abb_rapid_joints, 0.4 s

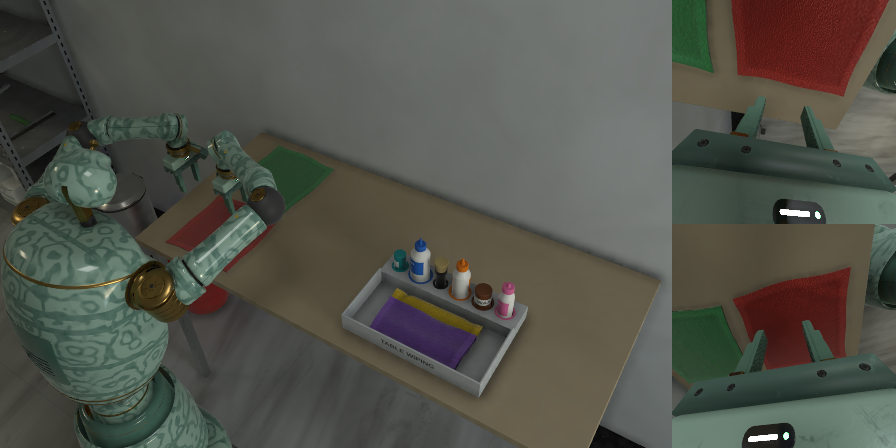R joints 125 22 -100 93 -106 104 -54, 533 -70 140, 1 0 -100, -100 -1 -1, 50. L joints 114 32 -87 98 138 -119 17, 533 131 136, 0 1 -100, -100 0 0, 50. Torso joints 190. Base. Camera -368 -1187 1379, 55 46 -70, 58 -81 -8
T_ROB_R: MoveAbsJ [124.5,21.6,-100.3,92.9,-105.6,103.7,-53.5], vmax, fine, tool0;
T_ROB_R: g_MoveTo 50.2;
T_ROB_L: MoveAbsJ [113.6,31.9,-86.5,98.2,138.3,-119.5,17.5], vmax, fine, tool0;
T_ROB_L: g_MoveTo 50.5;
Set_torso [189.9];
Set_base [0.0,0.0,0.0];

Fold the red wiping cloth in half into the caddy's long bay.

T_ROB_R: MoveAbsJ [121.0,24.3,-101.4,97.7,-108.0,100.0,-50.0], vmax, fine, tool0;
T_ROB_L: MoveAbsJ [109.3,31.4,-87.1,101.4,132.5,-115.9,18.6], vmax, fine, tool0;
